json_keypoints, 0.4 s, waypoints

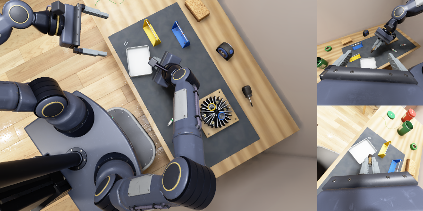R 443 98 151, 0 69 -73, 85 38 36, 9. L 336 216 319, 68 -49 -54, -63 -77 -9, 110. Base. Camera 274 -144 990, 9 12 -99, 79 -61 0
{"right": {"points": [443.1, 15.8, 238.0, 430.8, 93.0, 145.8, 455.4, 104.0, 156.2]}, "left": {"points": [254.2, 275.4, 384.7, 294.8, 166.1, 313.8, 376.6, 266.5, 325.0]}, "base": [0.0, 0.0, 0.000]}

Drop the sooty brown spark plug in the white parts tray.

{"right": {"points": [418.5, 89.5, 181.1, 411.3, 179.0, 100.9, 431.2, 179.2, 101.8]}, "left": {"points": [254.3, 275.8, 384.5, 294.9, 166.5, 313.6, 376.7, 266.8, 324.9]}, "base": [0.0, 0.1, 0.000]}
